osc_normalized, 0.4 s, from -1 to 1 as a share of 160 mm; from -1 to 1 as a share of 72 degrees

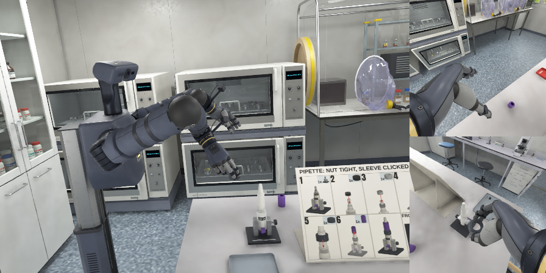R 488 -179 1133, 44 6 -90, 13 -99 -1, 33, tips 15 22 124, 24 69 125, 6 70 125, -10 43 56, -22 41 51. L 543 72 1244, 50 -23 -84, -42 -91 0, 96, tips 15 12 123, 21 -106 124, 4 -106 125, -13 -107 122, -28 -104 102. Base. Camera 326 -1211 1554, 6 97 -25, 99 -9 -8

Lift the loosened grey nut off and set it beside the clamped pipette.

[-0.140, 0.108, -0.497, 0.002, 0.012, -0.009, 0.64, 0.000, 0.000, 0.000, 0.000, 0.000, 0.000, 0.000, 0.000, 0.000, 0.000, 0.000, 0.000, 0.000, 0.000, 0.000, 0.000, 0.000, 0.000, 0.000, 0.000, 0.000, -1.00, 0.000, 0.000, 0.000, 0.000, 0.000, 0.000, 0.000, 0.000, 0.000, 0.000, 0.000, 0.000, 0.000, 0.000, 0.000, 0.000, 0.000, 0.000]
